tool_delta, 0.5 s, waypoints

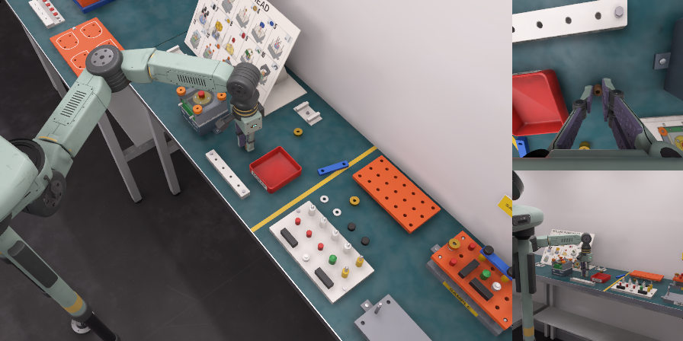R -52 1119 842, 0 100 0, -49 0 87, 14. Base. Camera 1144, -2 83 56, 100 3 0

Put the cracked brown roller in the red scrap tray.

R497485436500500499498 B500500500
